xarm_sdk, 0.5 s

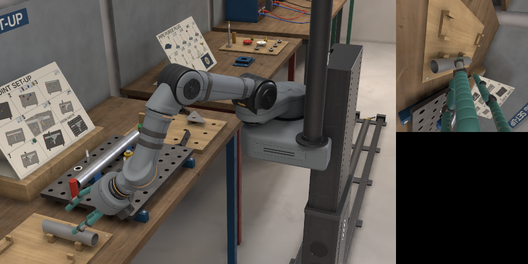R 504 518 86, 75 0 -67, 33 86 38, 63. Base. Camera -300 1414 917, 38 -81 -45, -91 -41 -4
arm.set_servo_cartesian([503.9, 518.5, 85.7, 150.5, 40.0, 138.8])
arm.set_gripper_position(420)
base.move(0.0, 0.0, 0.0)

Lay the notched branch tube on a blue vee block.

arm.set_servo_cartesian([512.1, 517.7, 77.3, 150.7, 40.1, 139.4])
base.move(0.0, -0.1, 0.0)
